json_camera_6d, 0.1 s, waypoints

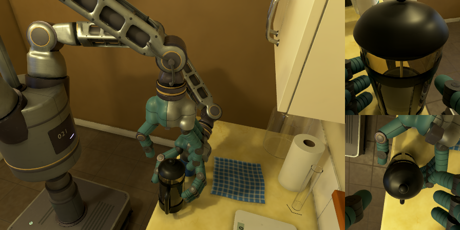R -5 129 801, -1 81 58, 99 9 -11, 112, tips 0 -71 232, 37 68 234, 0 69 234, -37 68 234. L 0 273 919, -49 80 -34, -84 -32 43, 117, tips 0 74 232, 37 -71 235, 0 -71 235, -37 -71 235. Camera 855, 1 -81 -59
{"right": {"position": [-0.005, 0.129, 0.801], "rotation": [0.144, -0.577, 0.804, 0.990, 0.089, -0.113], "gripper": 0.112, "thumb": [0.000, -0.071, 0.232], "index": [0.037, 0.068, 0.234], "middle": [0.000, 0.069, 0.234], "ring": [-0.037, 0.068, 0.234]}, "left": {"position": [0.000, 0.273, 0.919], "rotation": [-0.239, -0.499, -0.833, -0.840, -0.324, 0.435], "gripper": 0.117, "thumb": [0.000, 0.074, 0.232], "index": [0.037, -0.071, 0.235], "middle": [0.000, -0.071, 0.235], "ring": [-0.037, -0.071, 0.235]}}

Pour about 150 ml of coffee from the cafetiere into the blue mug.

{"right": {"position": [-0.005, 0.130, 0.801], "rotation": [0.144, -0.576, 0.805, 0.989, 0.092, -0.112], "gripper": 0.113, "thumb": [0.000, -0.072, 0.232], "index": [0.037, 0.068, 0.234], "middle": [0.000, 0.069, 0.234], "ring": [-0.037, 0.069, 0.234]}, "left": {"position": [0.000, 0.272, 0.919], "rotation": [-0.239, -0.499, -0.833, -0.840, -0.325, 0.435], "gripper": 0.117, "thumb": [0.000, 0.075, 0.232], "index": [0.037, -0.072, 0.235], "middle": [0.000, -0.071, 0.235], "ring": [-0.037, -0.071, 0.235]}}
